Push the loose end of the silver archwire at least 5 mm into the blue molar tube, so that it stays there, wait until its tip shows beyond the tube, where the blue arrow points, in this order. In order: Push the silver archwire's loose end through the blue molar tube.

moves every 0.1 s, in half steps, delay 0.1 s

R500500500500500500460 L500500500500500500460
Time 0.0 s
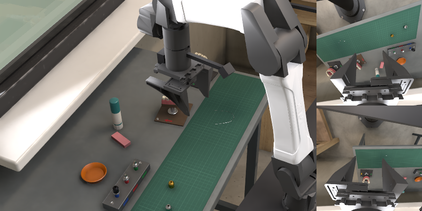C541 R566692514499600501441500419075 L509692466499600500441500419075

R494500499499500502460 L503504503500496500460
R485500500497498507460 L508508508500488500460
R467500501495496515465 L512514512500478500477
R447500501491494525500 L519520517500470500500
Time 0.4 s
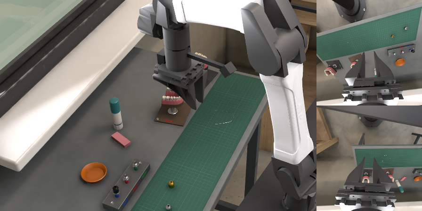C541 R564693514495600500442497418003 L510693467499600500447500415020

R433498504489494530500 L522524520500466500500
R424498504486492533500 L521524522500466500500
R421500505485490535500 L519522521500464500500
R420502502487490536500 L518524523500464500500
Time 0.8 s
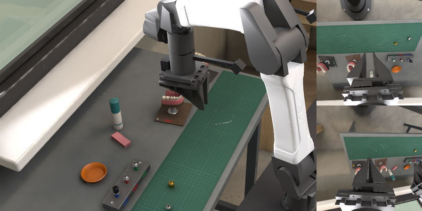C541 R548693514471595491450477417002 L514698472500600500471500404020

R420504504487492536500 L520526524500464500500
R417506505486490537500 L521526522500466500500
R418510508487490536500 L519528521500466500500
R417512505487490534500 L519528521500464500500
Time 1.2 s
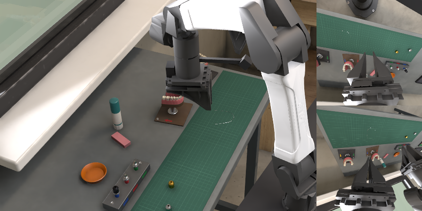C541 R532692515449584481463458417002 L518703476500600500495500400020

R418516504488490532500 L520528524500464500500
R419520502486490531500 L522528525500464500500
R420524504486490531500 L523528523500466500500
R419524506487490534500 L524530521500466500500
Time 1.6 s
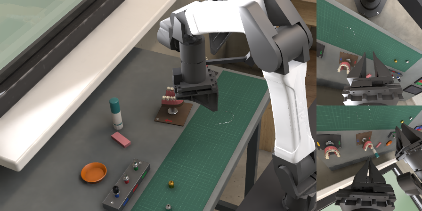C541 R517693516434570472477446419002 L521707480500600500516500401020

R418524508487490534500 L523532523500466500500
R418524508488490532500 L524532526500464500500
R419526506488490532500 L526534526500464500500
R415522505487490534500 L526538526500466500500
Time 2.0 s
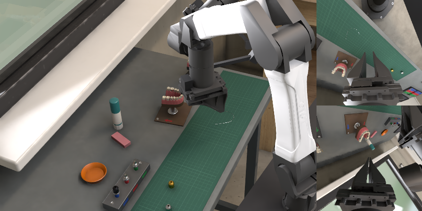C541 R502696517422551463494436423002 L525712485500600501539501408020

R417514505488492532500 L525540524498466499500
R423508506489494530500 L525542524498466499500
R439504506491494525500 L524540521496470498500
R449506506493494521500 L521538516496476498500
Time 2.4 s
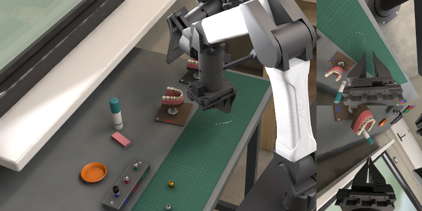C541 R488698518416533457510432427002 L530718491499600501559501419020

R463508506494496515500 L515530511498482499500
R474510504493498510500 L511524505498488499500
R483508504 L508520501498492499500
hold
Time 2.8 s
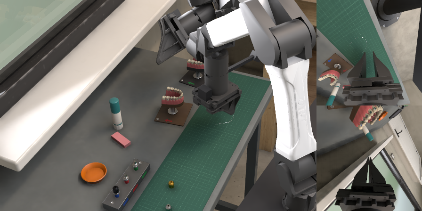C541 R483699518414526455516431429002 L532722493500600501566501425020

hold
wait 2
R486506503497500503500 L506518502498498499500
R478508501496502505500 L508526508501496498500
R471512502495504507500 L509534508503496499500
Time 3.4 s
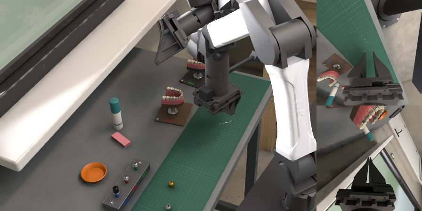C541 R482699518414525455517431429002 L532723493500600502567501426020

R469514506493506506500 L511538509503494499500
R467514505493508506500 L514540508
R468512504493508506500 L513538506502496496500
R470510504495508507500 L513534501
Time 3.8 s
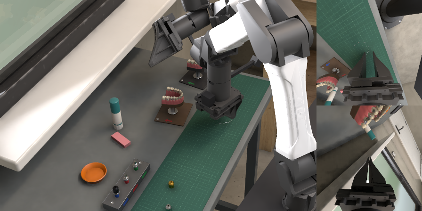C541 R477701518412521457517429431002 L533728496499600504569504428020

R472508503496506505500 L512530498
R473508501496506505500 L510526498
R477508499496506505500 L508522497
R481510498 L508516497
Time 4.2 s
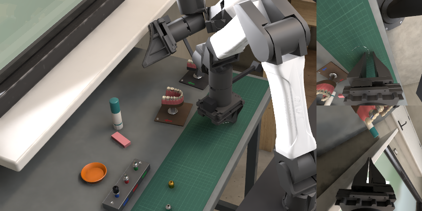C541 R472701519410517460516428433002 L534732496499600505569504428020

R484510497497504503500
R486508496
R489510495
hold
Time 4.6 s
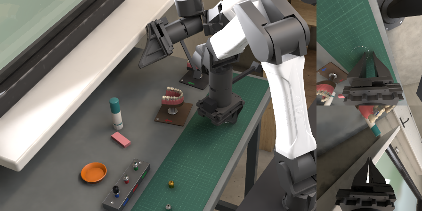C541 R471702519409516461516428433002 L534732496499600505569504428020

hold
hold
L508522497
L510526498
L510532498
L510536498
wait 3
L511536496498498495480
hold
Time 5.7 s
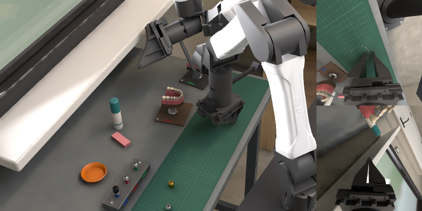C541 R470702519409516461516428433002 L534732496499600505570504428019

L511536496497500497500
hold
L511532494
L511528494
L509520493
L509508493
L505492493497502497500
L501472494497506497500
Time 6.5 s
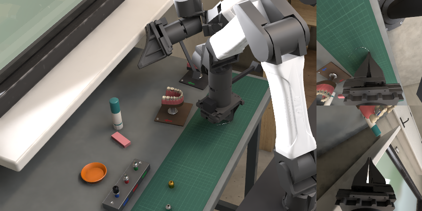C541 R470702519409516461516428433002 L534732496500600505570504429000

L492454499499510497500
L477438507504514500500
L464434513508516501500
L456438511508520501500
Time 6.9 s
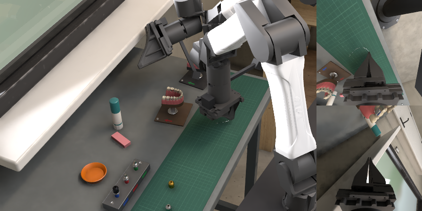C541 R470702519409516461516428433002 L532726494502600501564500423000

L453450508506524501500
L452460505504526500500
L453474503501526498500
L458488501499524497500
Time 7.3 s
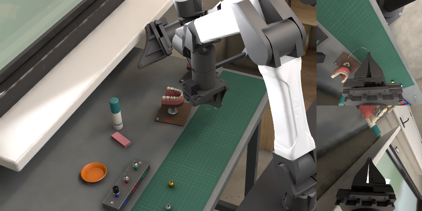C541 R470702519409515461516428433002 L522717495500600503550503414000

L463496499500522496500
L468498499500520496500
L471498501501516498500
L477500503501512498500
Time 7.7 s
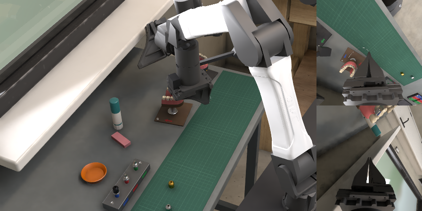C541 R470702519409515461516428433002 L515716495501600504538503408000

L481500503499510497500
L487502501499508497500
L493502501
hold
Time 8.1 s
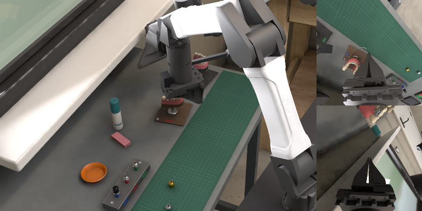C541 R470702519409515461516428433002 L512715495501600504533504406000

hold
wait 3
L495504502
L490504502499502497500
L487504505498502499500
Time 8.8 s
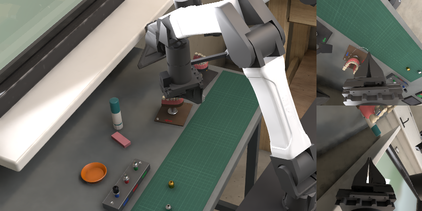C541 R470702519409515461516428433002 L511716496501600504532503405000

L484502506497502501500
L481504505497502501500
L478506501495504502500
L478506501
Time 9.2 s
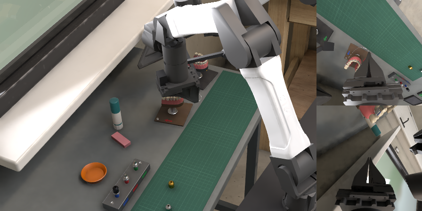C541 R470702519409515461516428433002 L509716497501600504531503405000

L480504502495502502500
L480504500497502503500
L483506499497502503500
L485506500495502502500
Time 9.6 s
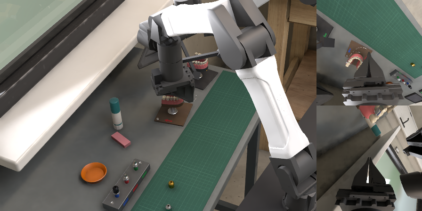C541 R470702519409515461516428433002 L505716498499600502530503405000

L487506501
L487506499
L490506498
L490506498
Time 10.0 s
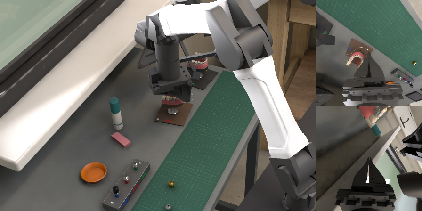C541 R470702519409515461516428433002 L504716498499600502529502404000

L490506498495502502500
L492504499
hold
hold
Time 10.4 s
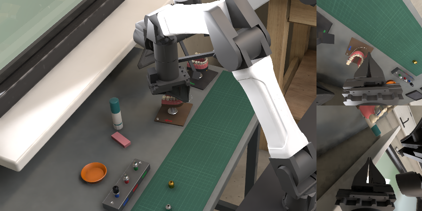C541 R470702519409515461517428433002 L503716499498600501529502404000

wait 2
L497502501501496498500
L498500504503492499500
L500500504502490496500
L501500503502492496500
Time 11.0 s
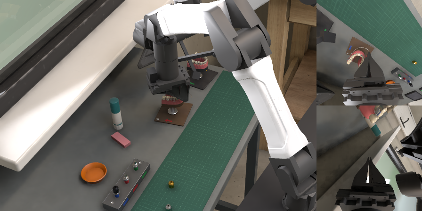C541 R470702519409515461517428433002 L503716499499600502533502406000

L501500503502494496500
L499500502501494498500
hold
hold
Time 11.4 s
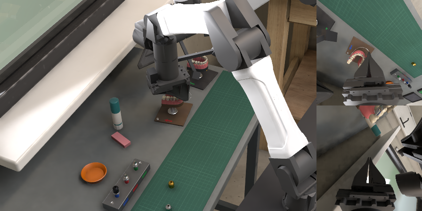C541 R470702519409515461517428433002 L503716499499600502535502406000

hold
hold
hold
hold
L498500499
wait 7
L498498499502496496500
hold
hold
hold
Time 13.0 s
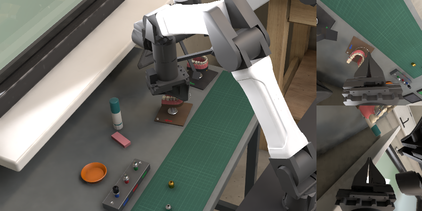C541 R470702519409515461517428433002 L503716499500600503536503407000

hold
hold
hold
hold
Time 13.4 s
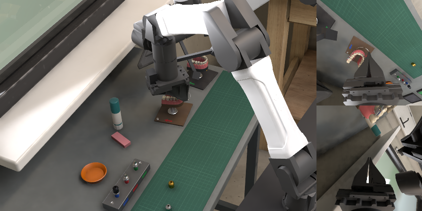C541 R470702519409515461517428433002 L503716499499600503536503407000

hold
L503498503501500498500
L507498505
L505498504
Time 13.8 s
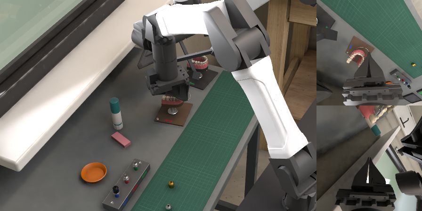C541 R470702519409515461517428433002 L503716500499600503535503406000

L505498504501500498500
hold
L505498504
hold
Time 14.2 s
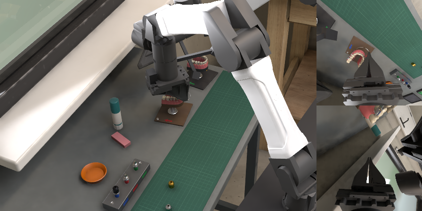C541 R470702519409515461517428433002 L503716500499600503535503406000

hold
hold
hold
hold
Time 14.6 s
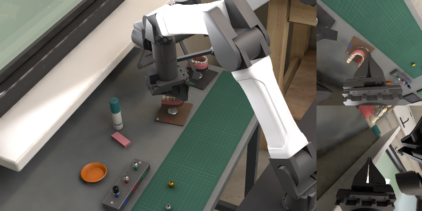C541 R470702519409515461517428433002 L503716500499600503535503406000

hold
L507498505
hold
hold
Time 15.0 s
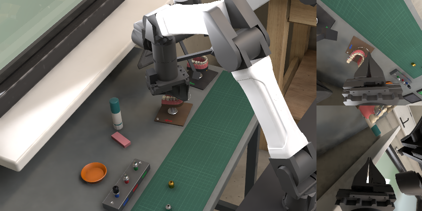C541 R470702519409515461517428433002 L503716500499600503535503406000

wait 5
L503500503501498498500
L501500503501494498500
L501498503500492500500
L503500503501492498500
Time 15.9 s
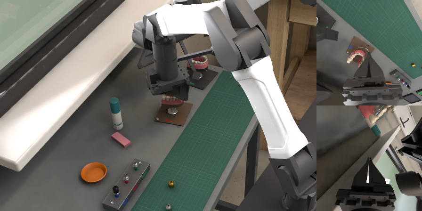C541 R470702519409515461517428433002 L503716500499600503538503408000

L501500503501494498500
L503500503501496498500
L501500503500496500500
L503500503500496500500
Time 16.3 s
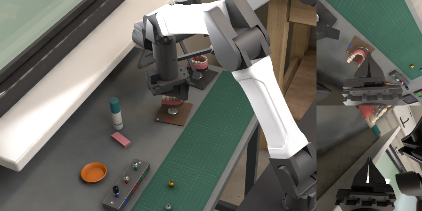C541 R470702519409515461517428433002 L503716501499600503540503409000

hold
L502500501
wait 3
L493500501502500501500
L486500503506500502500
L487498505
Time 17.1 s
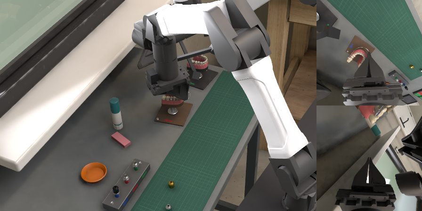C541 R470702519409515461517428433002 L502716501499600504541504409000

L489498504506500502500
L489498504
hold
L492498503504502500500
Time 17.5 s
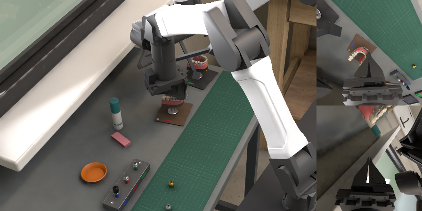C541 R470702519409515461517428433002 L501716501498600505541505409000

L493498506
L493498506506502502500
L493498506
L494498504
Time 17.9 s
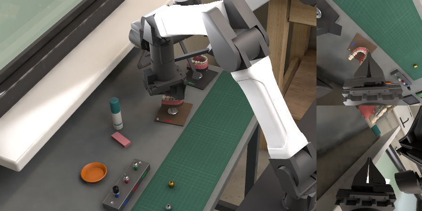C541 R470702519409515461517428433002 L500716501497600507540507409000

hold
hold
L497498503
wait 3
L497498503503500499510
L497498503503500499507
hold
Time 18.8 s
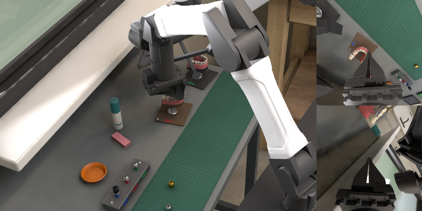C541 R470702519409515461517428433002 L500716500498600505541506409004

hold
L496498509
hold
L497496507
L499492506
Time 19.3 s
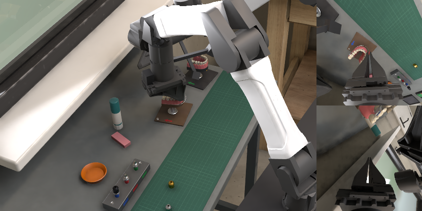C541 R470702519409515461517428433002 L500716501497600506540507409004

L500484504
L499476502
L502464501
L504452500
L509442495506502502540
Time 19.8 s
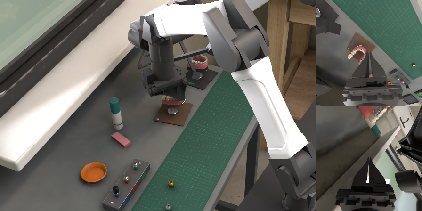C541 R470702519409515461517428433002 L501712499498600505540505409006

L514436489507502503540
L518436479507500503540
L527440468504500502520
L535450459
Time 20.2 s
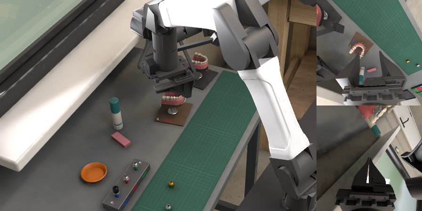C541 R470702519409515461517428433002 L504701495496600507540508409060

L539460456
L535468459
L529472463
L524476469
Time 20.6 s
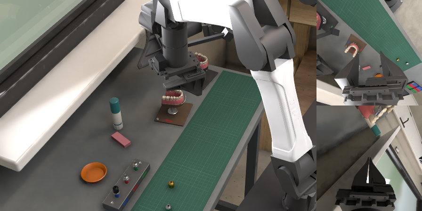C541 R470702519409515461517428433002 L509697489497600507540508409060

L521482476
L515488485
hold
hold
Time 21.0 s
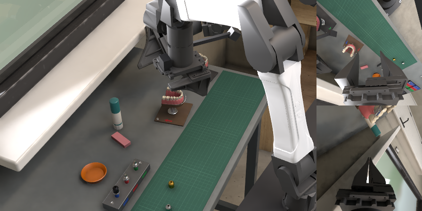C541 R470702519409515461517428433002 L511695487496600507540508409060

hold
R500504500
R508498506
R521490511
R534476517
R543450527
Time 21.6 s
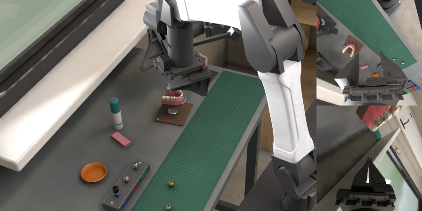C541 R475705521410519461513427433002 L511695487496600507540508409060

R545428533
R546424531
R544432524
R540446518
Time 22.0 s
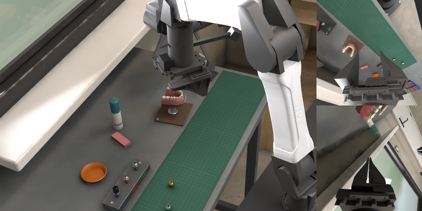C541 R484695526409517462514427433002 L511695487496600507540508409060

R533458514
R524468510
R517474507
hold
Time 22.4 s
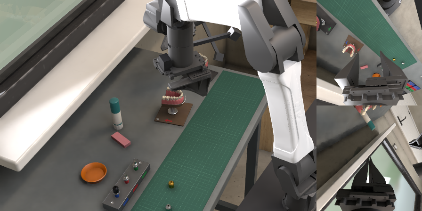C541 R487693527409517462514426434002 L511695487496600507540508409060

hold
hold
R506476502
hold
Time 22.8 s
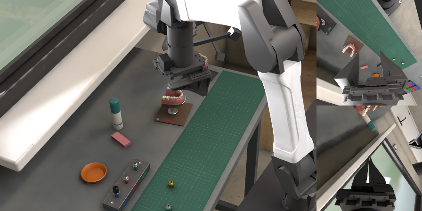C541 R488693527409517462514426434002 L511695487496600507540508409060

hold
hold
hold
hold
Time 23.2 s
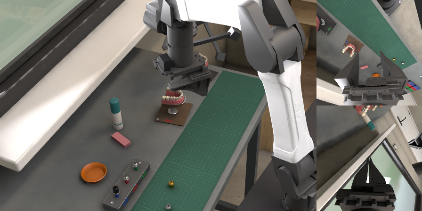C541 R488693527409517462514426434002 L511695487496600507540508409060

hold
hold
hold
hold
